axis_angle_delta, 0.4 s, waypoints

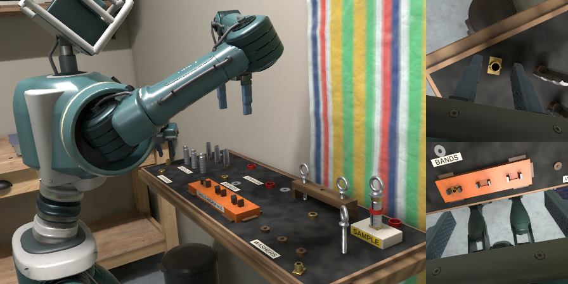R 408 -81 284, 0 0 -100, 0 -100 0, 110. L 394 400 58, 25 32 -92, 80 -60 1, 36. Base. Camera -151 -1025 484, 44 86 -25, 88 -48 -8

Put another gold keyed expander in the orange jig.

right position: 0.0 0.0 0.0
left position: 0.1 0.0 -2.7; rotation: -0.02 0.04 1.00 0.7
base: 0.0 0.0 0.0
